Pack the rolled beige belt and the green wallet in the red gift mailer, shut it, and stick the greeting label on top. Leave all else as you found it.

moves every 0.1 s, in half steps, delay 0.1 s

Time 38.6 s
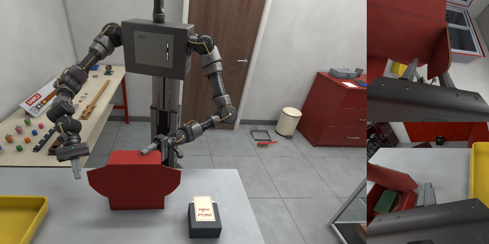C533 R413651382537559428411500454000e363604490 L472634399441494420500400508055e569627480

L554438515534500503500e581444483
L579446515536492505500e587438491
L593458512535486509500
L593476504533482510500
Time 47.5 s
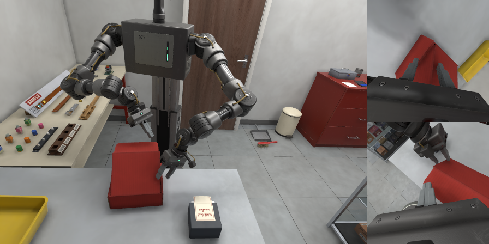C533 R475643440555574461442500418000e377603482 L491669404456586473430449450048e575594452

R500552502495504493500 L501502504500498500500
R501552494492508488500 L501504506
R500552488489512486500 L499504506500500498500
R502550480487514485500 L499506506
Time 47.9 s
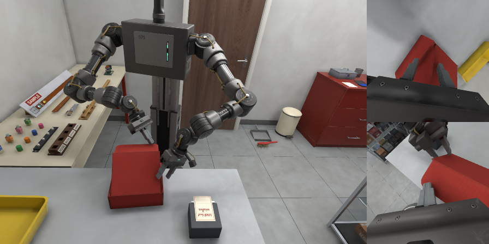C533 R475653440557570457439501421000e374614492 L491669405456586472431448449048e575594452

R501548474487514485500 L499508506503502496500
R502538470487514485500 L501508506503502496500
R500532467486514487500 L501510506503502494500
R501528476491510492500 L500512508504502493500
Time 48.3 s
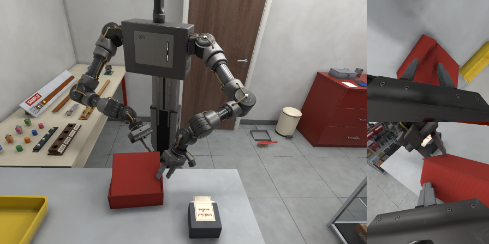C533 R476662435559559445432500427000e375623501 L491670406458587473430450449048e574594452

R501530486 L500516510504502493500
R499530494498502498500 L500518510504504493500
R498532502 L500520512504504493500
R497530506 L498522512
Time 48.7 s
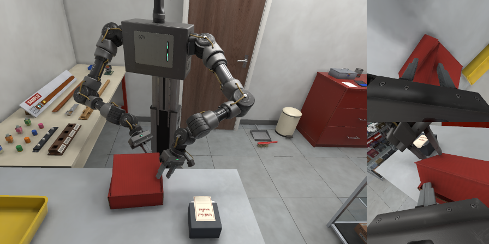C533 R476668433559556442430500428000e377626504 L491671407461589475427454449048e572595451

R497526506 L496522511
R500514502 L498518510503502496500
hold
hold
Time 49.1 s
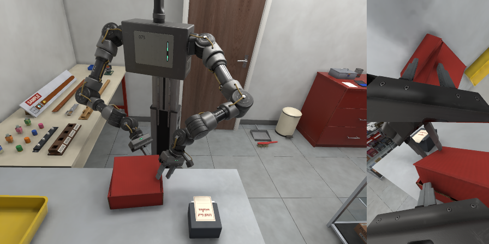C533 R475673435559556442430500429000e378627506 L490673408462589475427455449048e571595451

hold
R491472502500498500500
R483448505502496502500
R469430492504492503500
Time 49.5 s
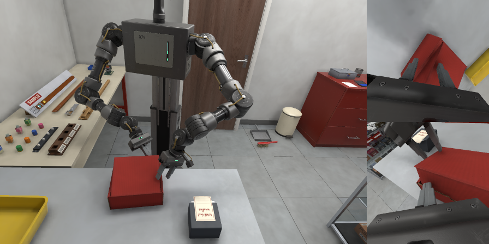C533 R474669435559557443431500428000e374625505 L490674409462589476426455449048e571596451

R461430480503490505500
R463444462503490505500
R475468452504492503500 L500500500
R491502453504494501500 L511484496
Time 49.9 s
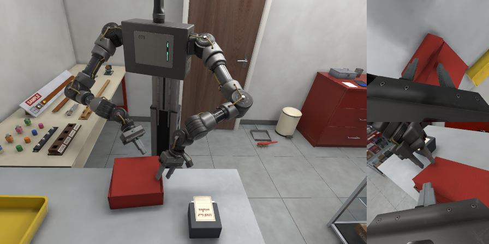C533 R467658429561559448435500424000e368616497 L490674409463590476426456449048e571596451

R501528465 L525468489502496502500
R502544488 L538462481500488508500
R501548506 L549472481499480514500
R499550514 L557482479498472520500
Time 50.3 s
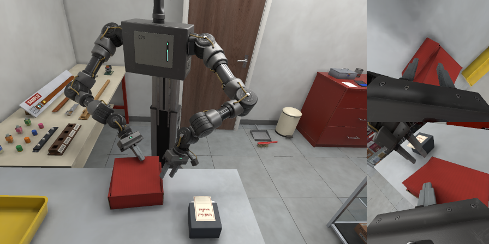C533 R467665425562560449436501423000e371617496 L497668406460588474432452444047e578592453

R498550512 L560490475498468522490
R499542506 L562498475498466522500
R500534502 L561502477498466522500
R500524500 L561506481498466522500
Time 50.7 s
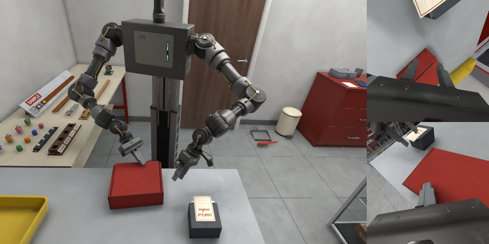C533 R467674426562560449436500423000e373620499 L510667401455581462455443431037e590593462

R500520500 L562508484498466522500
R500514502 L563512488498466522500
R498502500 L563514488496466520500e537502542
R494480499 L563518490496468520500
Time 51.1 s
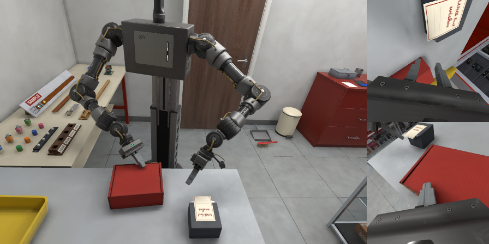C533 R467676427562560449436500423000e374621500 L523669398454573450482437424037e599595472

R485456491 L561516490497470518500
R461448472 L555514490497476514500
R434458452 L544508492496482509500
R417468443 L523506496
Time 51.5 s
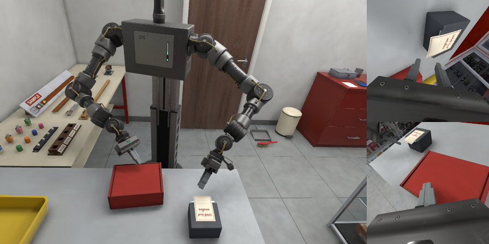C533 R459667421562560449436500423000e368615497 L535672396456567441502435424037e603595478

R412472438500500500500 L506502499
R408474437 L498500500500500500500
R410474438
R415474443 L500500500
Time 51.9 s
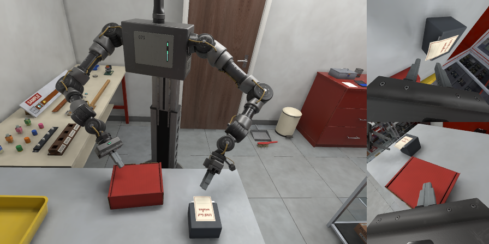C533 R441662409562560449436500423000e361606493 L535672396456567440504434425037e603596479

R424476449
R437482457
R452486466
R473492480
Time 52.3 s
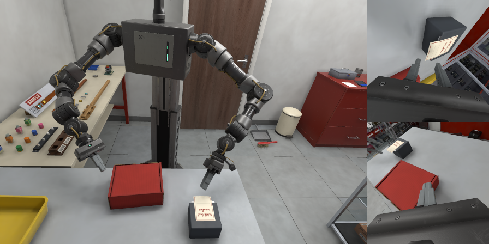C533 R427658400562560449436500423000e359600490 L535672396456567440504434425037e603596479

hold
hold
hold
hold
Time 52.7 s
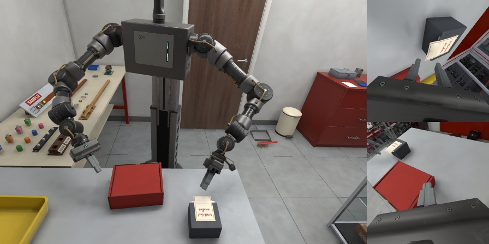C533 R426657399562560449436500423000e359599489 L535672396456567440504434425037e603596479

L500510488
L501522476
L500524469
L501520472
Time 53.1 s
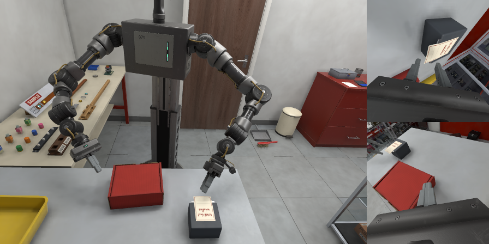C533 R426658399562560449436500423000e359599489 L535676392456567440504434425037e600598477

L501512474
L502504478
L500500488
hold
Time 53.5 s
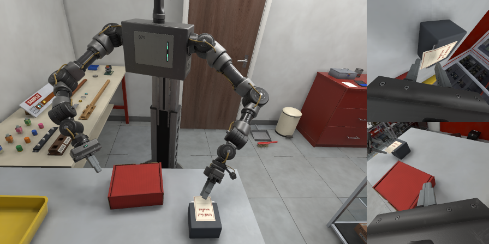C533 R426658399562560449436500423000e359599489 L536677387456567440504434425037e597599474

L500500500
L500500500500500500463
hold
hold
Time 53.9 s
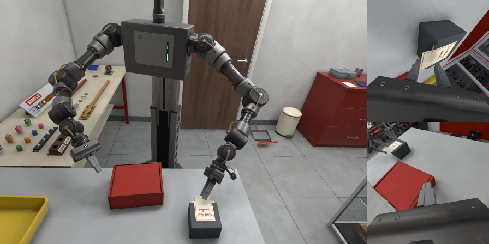C533 R426658399562560449436500423000e359599489 L536677387456567440504434425021e597600474

hold
hold
hold
hold
hold
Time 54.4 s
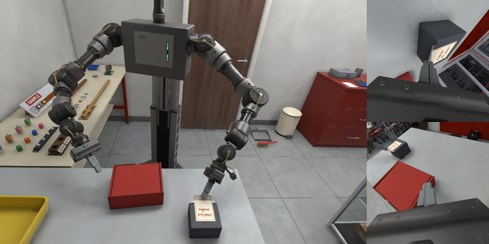C533 R426658399562560449436500423000e359599489 L536677387456567440504434425000e597600474

L499482494
L501462484
L501446472
L501446464
